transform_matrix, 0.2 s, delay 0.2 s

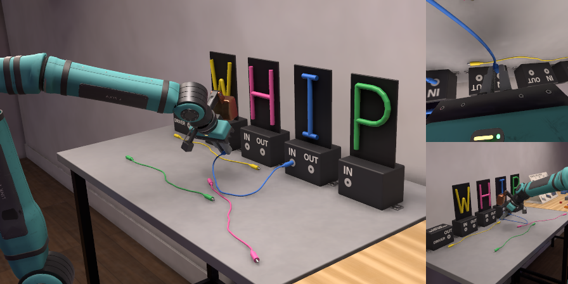R 604 -14 66, 51 37 -77, -58 81 1, 11. Camera 108 -1462 579, 29 91 -30, 94 -32 -6
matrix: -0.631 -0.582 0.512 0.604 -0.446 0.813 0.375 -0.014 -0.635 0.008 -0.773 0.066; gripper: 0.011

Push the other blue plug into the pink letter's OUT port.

matrix: -0.736 -0.326 0.593 0.653 -0.248 0.945 0.212 -0.042 -0.629 0.009 -0.777 0.053; gripper: 0.000
